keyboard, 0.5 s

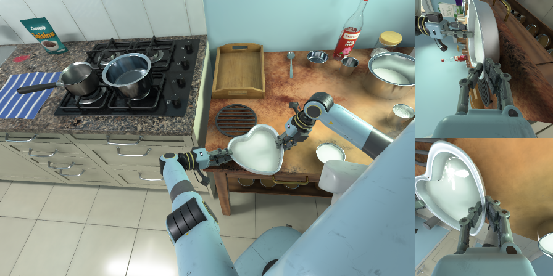R 188 757 445, -35 94 -2, 94 35 4, 3. L -4 748 420, 89 33 32, -31 94 -12, 3. Camera 792, -10 83 55, 99 12 0

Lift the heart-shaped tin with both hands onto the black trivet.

R> x3 L> x3
